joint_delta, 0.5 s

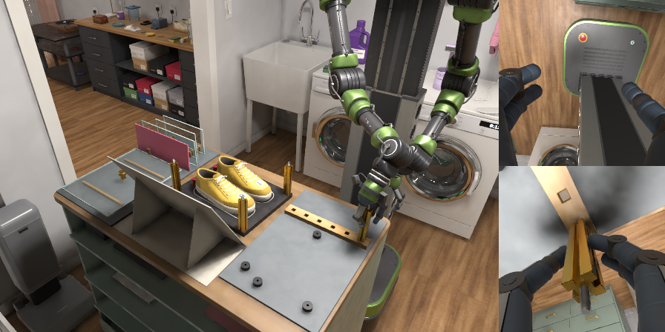R joints -50 27 56 -38 -73 -101, 489 172 964, -3 1 -100, -93 36 3, 22, tips 0 -18 145, 12 14 145, -12 28 146. L joints -5 -34 95 45 -65 75, 186 142 827, 0 0 -100, 0 -100 0, 83, tips 0 51 145, 12 -49 147, -12 -50 146. Torso joints 839. Base. Camera 1411 401 1748, -67 -49 -55, -59 81 0

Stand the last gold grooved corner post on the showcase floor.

R499495537505474481485t500508497i500492497m500500500 L500500500500500500501t500500500i500500500m500500500 B500500500
